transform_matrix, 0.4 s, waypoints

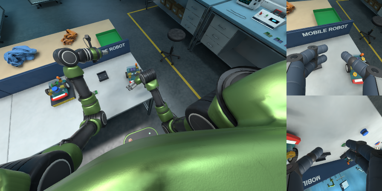R 493 -55 996, 18 65 -73, -71 60 37, 45, tips 0 -32 145, 12 31 146, -12 31 146. L 657 67 1209, 79 -21 -58, -26 -97 0, 27, tips 0 22 145, 12 -21 146, -12 -22 146. Base. Camera 92 -20 1633, 41 -14 -90, -33 -94 0
right matrix: -0.685 -0.707 0.178 0.493 -0.454 0.604 0.655 -0.055 -0.570 0.368 -0.735 0.996; gripper: 0.045; thumb: 0.000 -0.032 0.145; index: 0.012 0.031 0.146; middle: -0.012 0.031 0.146
left matrix: 0.556 -0.258 0.790 0.657 -0.150 -0.966 -0.209 0.067 0.817 -0.003 -0.576 1.209; gripper: 0.027; thumb: 0.000 0.022 0.145; index: 0.012 -0.021 0.146; middle: -0.012 -0.022 0.146
base: 0.000 0.000 0.000

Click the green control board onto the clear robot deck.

right matrix: -0.158 -0.987 -0.006 0.471 -0.955 0.151 0.255 -0.016 -0.251 0.046 -0.967 0.990
left matrix: 0.549 -0.256 0.796 0.657 -0.152 -0.967 -0.207 0.069 0.822 -0.008 -0.570 1.211; gripper: 0.026
